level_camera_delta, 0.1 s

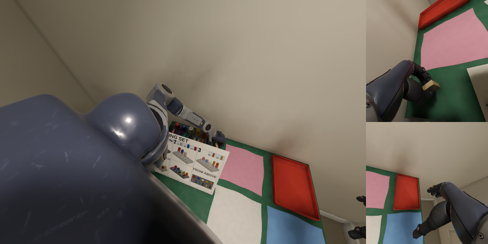R 484 423 0, 0 100 0, 79 0 62, 96, tips 15 -12 123, 21 106 124, 4 106 125, -13 107 122, -28 104 102. L 230 760 386, -1 100 -3, -100 -1 0, 9, tips 15 -33 124, 24 -58 125, 6 -56 126, -9 -40 58, -21 -39 53. Base. Head 52 52. Camera 799, 0 79 61, 100 0 0

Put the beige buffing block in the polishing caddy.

R500500500 L500499500500500500491t501487496i499507497m499508496r500499499l500499499 B500500500
